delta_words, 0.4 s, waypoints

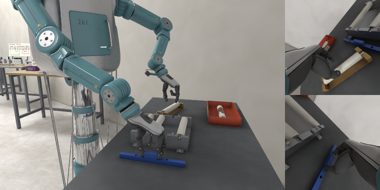R 26 327 574, 0 100 0, 96 0 -28, 24, tips 15 20 124, 16 72 125, 6 45 63. L 153 284 1055, 1 100 0, -86 1 51, 23, tips 15 -21 125, 16 -74 126, 7 -43 74. Base. Camera 359, 0 24 97, 100 0 0

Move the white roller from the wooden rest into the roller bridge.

R right 0 tipaway 0 close 15t503528492i503472491m500500500 L down 40 cw 2 tipleft 1 open 3t500502500i500498500m500500500 B500500500
